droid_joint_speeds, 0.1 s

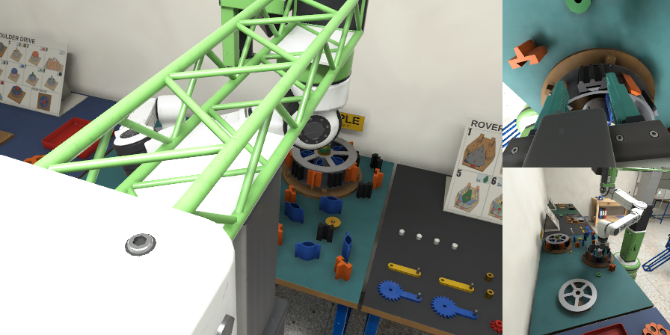R joints -116 75 102 88 -75 -78 -48, 509 446 114, 1 0 -100, 96 -29 1, 54. Torso joints 538. Base. Camera -443 -203 984, 73 31 -60, 39 -92 0

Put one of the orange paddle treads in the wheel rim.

[-0.23, 0.03, 0.01, -0.30, -0.08, 0.10, 0.46, 0.37, 0.000, 0.000, 0.000, 0.00]
